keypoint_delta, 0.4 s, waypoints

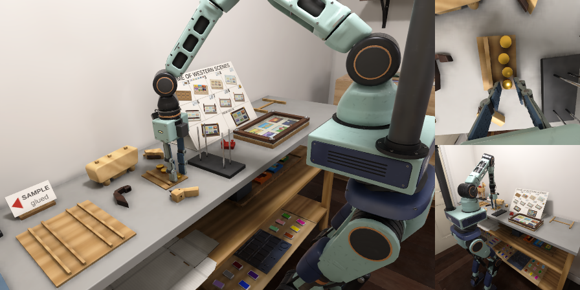R -155 446 801, 0 100 0, 52 0 85, 35. Base. Camera 477, -3 41 91, 100 6 0

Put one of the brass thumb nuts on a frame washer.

R500501500518500530482500471 B500500500
